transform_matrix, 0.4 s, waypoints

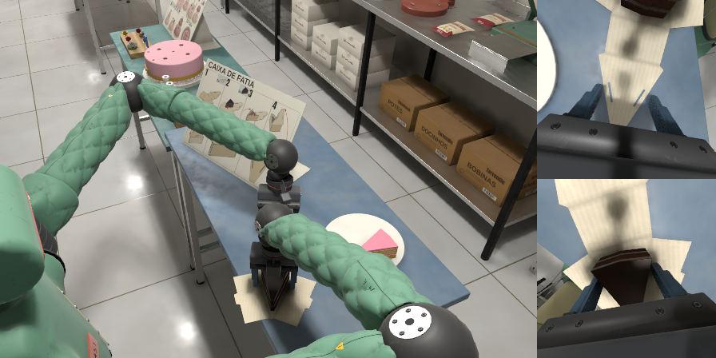R 580 5 23, 0 0 -100, 82 -57 -1, 79. L 674 145 38, -15 -22 -96, -83 56 0, 76. Camera 219 -611 960, 37 66 -65, 87 -49 0
right matrix: 0.568 0.823 -0.005 0.580 0.823 -0.568 0.005 0.005 0.001 -0.007 -1.000 0.023; gripper: 0.079
left matrix: -0.540 -0.828 -0.150 0.674 -0.799 0.560 -0.217 0.145 0.264 0.003 -0.964 0.038; gripper: 0.076

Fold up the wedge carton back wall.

right matrix: 0.569 0.822 -0.005 0.545 0.822 -0.569 0.004 -0.047 0.001 -0.007 -1.000 0.025; gripper: 0.039
left matrix: -0.541 -0.828 -0.145 0.648 -0.800 0.560 -0.215 0.108 0.259 -0.001 -0.966 0.031
